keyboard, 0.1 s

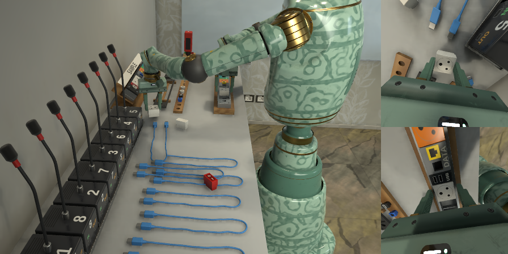R 165 618 1552, 0 100 1, 100 0 -8, 58. L -148 623 1354, -1 100 0, -97 -1 -24, 44. Base. Camera 1474, 1 47 88, 100 -1 0

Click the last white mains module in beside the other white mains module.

R> r2 x1 L> d13 r8 s6 e8 x10
